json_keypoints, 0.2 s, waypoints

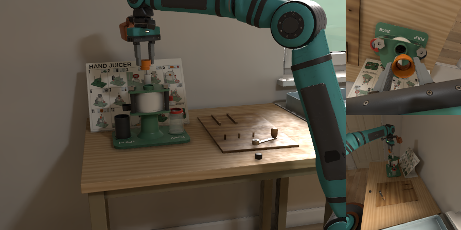R 644 450 306, -1 0 -100, -35 94 1, 42. Camera -672 712 505, 92 -25 -29, -27 -96 -3
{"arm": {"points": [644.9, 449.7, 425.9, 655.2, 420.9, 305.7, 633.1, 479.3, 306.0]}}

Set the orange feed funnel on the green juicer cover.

{"arm": {"points": [640.7, 442.0, 407.2, 650.5, 415.8, 287.3, 631.3, 467.9, 287.1]}}
